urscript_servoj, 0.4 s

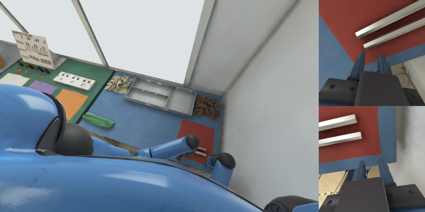R joints 14 -29 119 0 -90 -13, 250 -259 55, 0 0 -100, -2 -100 0, 32. L joints -55 3 90 0 -93 19, 294 -97 47, 0 -1 -100, -60 -80 1, 32. Torso joints 806. Base. Camera 95 20 896, 49 15 -86, 29 -96 0
servoj([0.2502, -0.5040, 2.0782, 0.0004, -1.5722, -0.2297]) # right
rq_move(169) # right
servoj([-0.9676, 0.0570, 1.5700, 0.0051, -1.6202, 0.3292]) # left
rq_move(167) # left
set_torso([0.806])
set_base([0.000, 0.000, 0.0000])

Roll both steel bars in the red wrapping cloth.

servoj([0.2609, -0.5026, 2.0659, 0.0000, -1.5605, -0.2403]) # right
servoj([-0.9750, -0.0173, 1.6535, 0.0026, -1.6277, 0.6166]) # left
set_base([0.000, 0.000, 0.0001])
